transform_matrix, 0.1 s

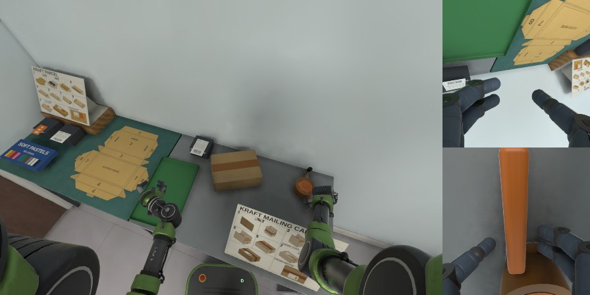R 489 -471 33, 12 4 -99, -18 98 2, 51, tips 0 -35 145, 12 34 147, -12 33 146. L 472 340 222, 77 34 -54, -11 91 41, 39, tips 0 29 145, 12 -28 146, -12 -28 147. Base. Camera 106 3 1029, 59 3 -81, 6 -100 0
right matrix: -0.976 -0.180 0.122 0.489 -0.176 0.983 0.043 -0.471 -0.128 0.021 -0.992 0.033; gripper: 0.051; thumb: 0.000 -0.035 0.145; index: 0.012 0.034 0.147; middle: -0.012 0.033 0.146
left matrix: -0.623 -0.112 0.774 0.472 0.254 0.907 0.336 0.340 -0.740 0.406 -0.537 0.222; gripper: 0.039; thumb: 0.000 0.029 0.145; index: 0.012 -0.028 0.146; middle: -0.012 -0.028 0.147
base: 0.000 0.000 0.000

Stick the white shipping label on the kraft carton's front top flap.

right matrix: -0.976 -0.180 0.122 0.488 -0.176 0.983 0.043 -0.472 -0.128 0.021 -0.992 0.045; gripper: 0.052; index: 0.012 0.033 0.146
left matrix: -0.623 -0.112 0.774 0.472 0.254 0.907 0.336 0.340 -0.739 0.406 -0.537 0.222; gripper: 0.040; thumb: 0.000 0.028 0.145; index: 0.012 -0.029 0.146; middle: -0.012 -0.028 0.146
